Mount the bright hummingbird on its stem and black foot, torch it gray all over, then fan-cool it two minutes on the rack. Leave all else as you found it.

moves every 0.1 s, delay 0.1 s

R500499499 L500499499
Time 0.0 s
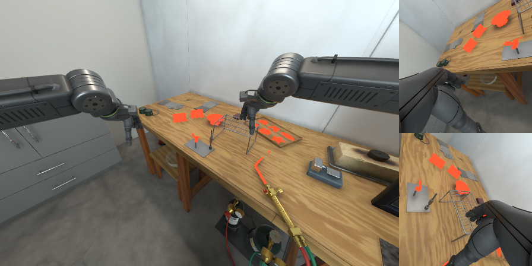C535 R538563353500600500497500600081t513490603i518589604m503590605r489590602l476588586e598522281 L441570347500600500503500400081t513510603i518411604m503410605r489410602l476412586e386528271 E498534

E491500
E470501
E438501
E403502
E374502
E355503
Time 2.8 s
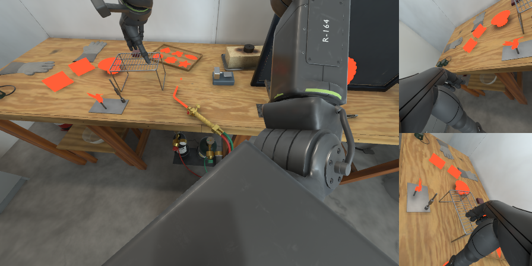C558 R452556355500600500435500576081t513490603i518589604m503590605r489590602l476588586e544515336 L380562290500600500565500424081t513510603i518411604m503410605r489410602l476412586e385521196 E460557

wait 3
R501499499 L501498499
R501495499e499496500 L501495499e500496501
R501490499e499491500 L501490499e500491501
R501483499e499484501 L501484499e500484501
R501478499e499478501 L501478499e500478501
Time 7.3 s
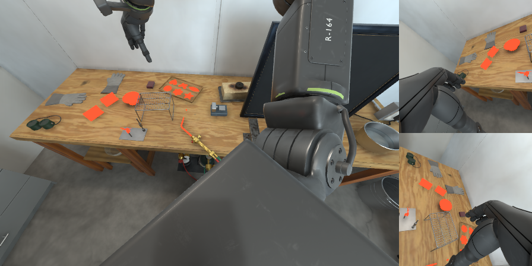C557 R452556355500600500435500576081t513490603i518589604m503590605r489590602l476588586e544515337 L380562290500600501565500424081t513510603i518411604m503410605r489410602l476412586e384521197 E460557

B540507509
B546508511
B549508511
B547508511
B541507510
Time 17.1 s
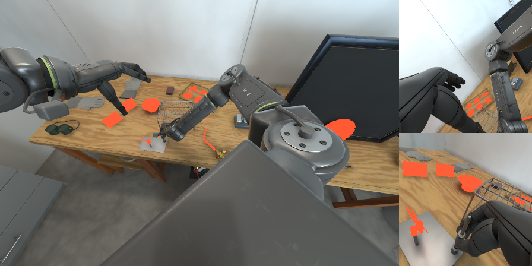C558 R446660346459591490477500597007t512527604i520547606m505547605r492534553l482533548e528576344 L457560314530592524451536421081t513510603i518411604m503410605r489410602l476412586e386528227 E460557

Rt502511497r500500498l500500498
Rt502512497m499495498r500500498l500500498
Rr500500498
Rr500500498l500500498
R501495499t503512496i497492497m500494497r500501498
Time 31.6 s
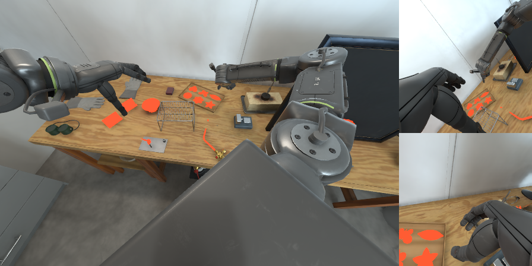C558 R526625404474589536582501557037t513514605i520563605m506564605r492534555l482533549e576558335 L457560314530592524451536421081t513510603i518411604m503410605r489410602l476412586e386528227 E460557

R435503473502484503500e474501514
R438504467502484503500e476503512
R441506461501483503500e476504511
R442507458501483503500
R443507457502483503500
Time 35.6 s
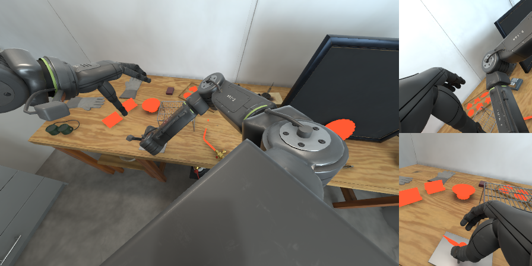C558 R429649337443582508514500599037t513514605i520563605m506564605r492534555l482533549e511580339 L457560314530592524451536421081t513510603i518411604m503410605r489410602l476412586e386528227 E460557

R501522499e502521492
R501521499e505524491
R501521499e508527489
R502520500e507527488
R501518499e507523489
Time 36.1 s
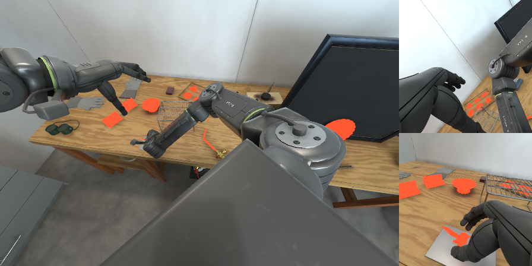C558 R429658337443582508514500599037t512514605i520563605m506564605r492534555l482533549e512590335 L457560314530592524451536421081t513510603i518411604m503410605r489410602l476412586e386528227 E460557

R501514499e505518491
R501509499e503512494
hold
hold
hold
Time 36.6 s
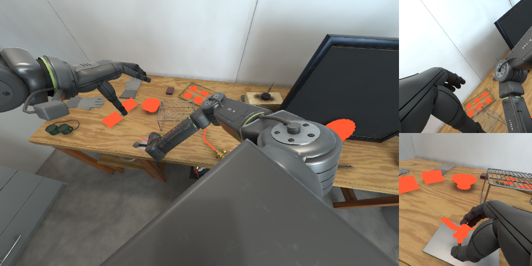C558 R429663337443582508514500599037t512514605i520563605m506564605r492534555l482533549e514594333 L457560314530592524451536421081t513510603i518411604m503410605r489410602l476412586e386528227 E460557

hold
Rt500504500i500498500m500497500
Rt500506500i500495500m500495500
Rm500495500
Rt500505500i500495500m500495500
Rt500505500i500495500m500495500
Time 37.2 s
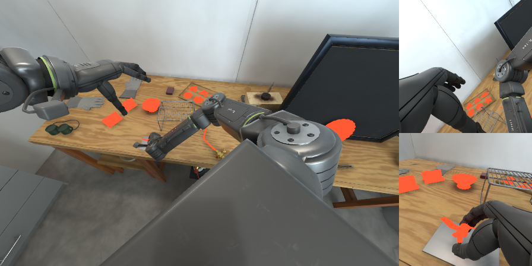C558 R429663337443582508514500599028t513519605i520559605m506559605r492534555l482533549e514594333 L457560314530592524451536421081t513510603i518411604m503410605r489410602l476412586e386528227 E460557

Rt500505500i500496500m500495500
Rt500505500i500495500m500495500
Rt500505500i500495500m500495500
Rt500505500i500495500m500500499
Rt500503499i500499500m500498499
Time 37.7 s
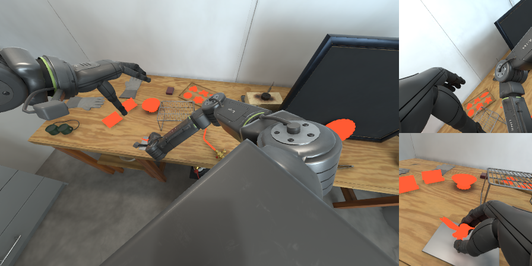C558 R429663337443582508514500599015t513526605i520553605m506553606r492534555l482533549e514594333 L457560314530592524451536421081t513510603i518411604m503410605r489410602l476412586e386528227 E460557

Rt501508497i499498499m499496498r500500499l500500499
Rt501510496i499496498m499494498r500500497l500500498
Rt501509497
Ri499494499r500500498l501500498
Ri499495499r500500498l501500498
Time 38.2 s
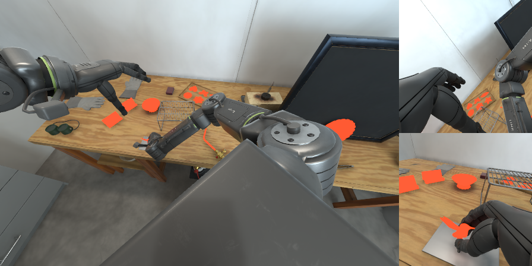C558 R429663337443582508514500599013t512527604i520553605m505552605r492534553l482533547e514594333 L457560314530592524451536421081t513510603i518411604m503410605r489410602l476412586e386528227 E460557

Rr500500498
hold
Rr500500498l500500498
hold
R501498500
R501494500i499495498r500501498l500501499
R501489500
R501481499
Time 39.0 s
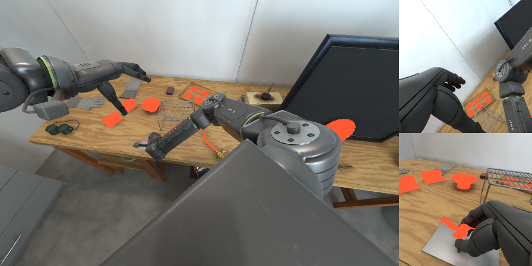C558 R429663337443582508514500599013t512527604i520552605m505552605r492534549l482534544e514594333 L457560314530592524451536421081t513510603i518411604m503410605r489410602l476412586e386528227 E460557

R501474500
R503467502
R505462506m500496499r499501499l500501499e509480513
R512456514e516474517
R518451522e524469520
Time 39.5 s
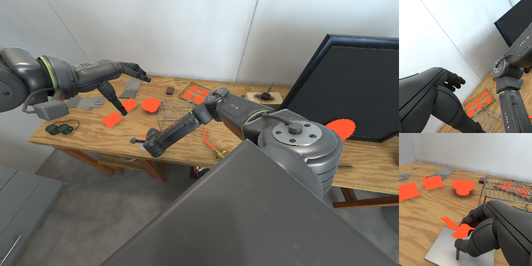C558 R430653337443582508514500599013t512527604i520552605m505552605r492535548l482535543e517590336 L457560314530592524451536421081t513510603i518411604m503410605r489410602l476412586e386528227 E460557

R527452530501502500500e533469520
R535457533500505500500e538471517
R544467536500509500500e542478512
R552476537500513500500e545482508
R557483538500516500500e546484505
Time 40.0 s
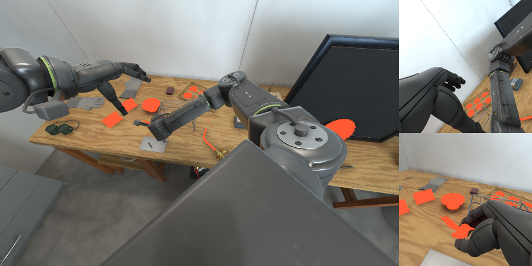C558 R440637348444582510518500598013t512527604i520552605m505552605r491535547l482535543e529579343 L457560314530592524451536421081t513510603i518411604m503410605r489410602l476412586e386528227 E460557

R559487538500517500500e544483503
R560489538500518500500e542479502
R560490538500518500500e541481499
R560489538501518500500e541481497
R560489538501518499500
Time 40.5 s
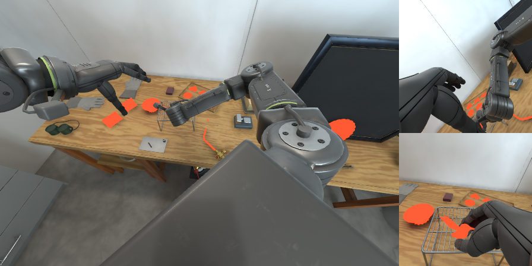C558 R462631364447582522539501592013t512527604i520552605m505552605r491535547l482535543e546572344 L457560314530592524451536421081t513510603i518411604m503410605r489410602l476412586e386528227 E460557

R561489538500518499500
R561489538500518499500
R560489538500518500500
R560489538501518500500
R560489538501518500500e529487489
